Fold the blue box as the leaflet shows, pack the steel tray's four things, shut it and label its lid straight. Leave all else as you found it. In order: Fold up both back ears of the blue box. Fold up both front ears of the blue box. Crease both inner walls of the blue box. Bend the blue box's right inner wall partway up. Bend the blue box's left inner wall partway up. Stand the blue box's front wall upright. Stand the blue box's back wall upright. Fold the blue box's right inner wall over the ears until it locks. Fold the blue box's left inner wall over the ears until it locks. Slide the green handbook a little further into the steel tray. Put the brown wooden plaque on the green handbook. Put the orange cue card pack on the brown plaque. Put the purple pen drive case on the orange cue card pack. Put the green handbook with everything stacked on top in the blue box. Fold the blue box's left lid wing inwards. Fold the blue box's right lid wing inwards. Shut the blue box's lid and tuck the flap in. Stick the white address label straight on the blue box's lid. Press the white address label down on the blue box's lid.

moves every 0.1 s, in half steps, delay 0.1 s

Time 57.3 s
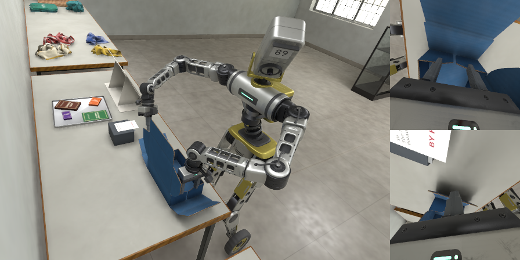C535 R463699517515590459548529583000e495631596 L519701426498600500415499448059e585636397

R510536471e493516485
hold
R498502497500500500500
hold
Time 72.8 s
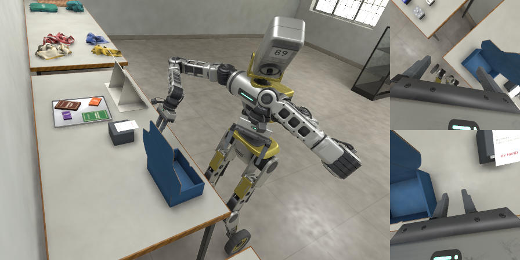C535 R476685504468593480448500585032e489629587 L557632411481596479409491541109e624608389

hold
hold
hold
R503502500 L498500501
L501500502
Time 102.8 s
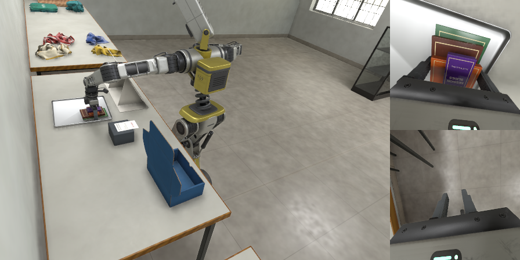C535 R506686708478593530580500560032e590629703 L372718568500600500549500413096e415625524

hold
L502478499
L502452499
L498428501
L498416501
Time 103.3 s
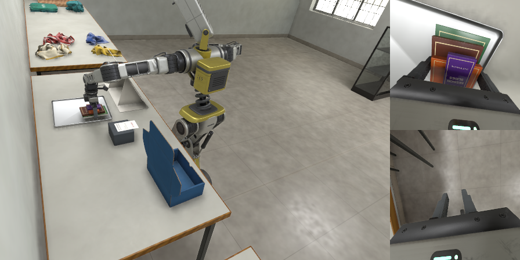C535 R506686708478593530580500560032e590629703 L373712568500600500549500413096e416624521

L498406501
L500400500
L501396502500502500500
L502396503500506500500
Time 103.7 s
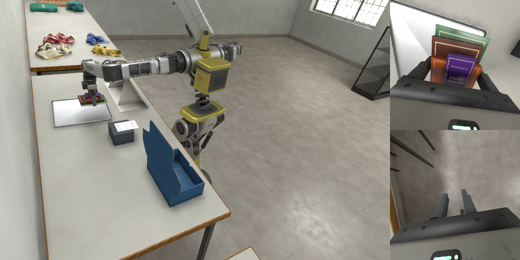C535 R506686708478593530580500560032e590629703 L372691568500600500549500413096e420620516

L506398508500514500500
L510400515500524500500
L515404526499536498500
L520410532499546498500
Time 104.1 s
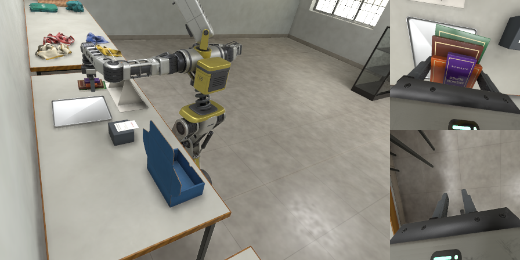C535 R506686708478593530580500560032e590629703 L375666571500600500532500405096e420618515

L523420535500554500500
L524430537500556500500
L524434537500556500500
L524436537500556500500
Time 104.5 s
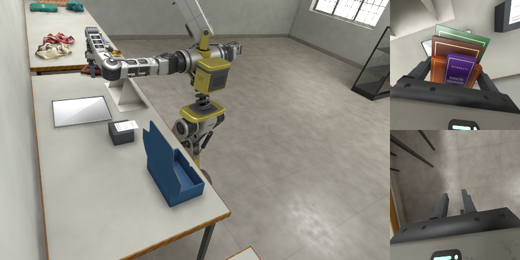C535 R506686708478593530580500560032e590629703 L379652578500600500496500400096e417618519

L526438536500556500500e482490532
Re498496501 L524440534502554499500e484480531
L520448532502546499500e490470526
L515456526500538500500e493466521
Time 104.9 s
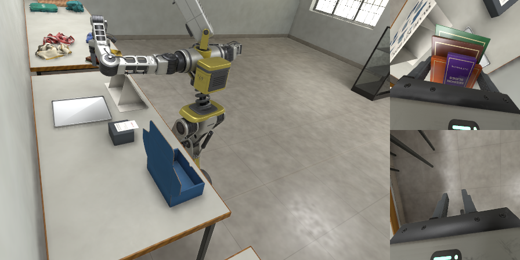C535 R506686708478593530580500560032e590629703 L385638586501600500453500412096e413614528

L515460522500534500500e497464515
L510472513501522502500e499476508
L504486505e500492503
Le500498500
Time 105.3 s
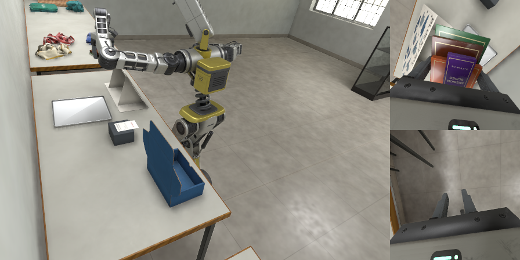C535 R506686708478593530580500560032e590629703 L387632589500600500439500421096e412609530

hold
hold
hold
B495500501
B485500503
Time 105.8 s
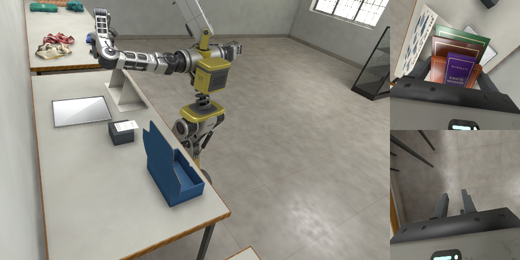C535 R506686708478593530580500560032e590629703 L387632589500600500439500421096e412609529

B473500506
B462500509
B453499512
B445499513
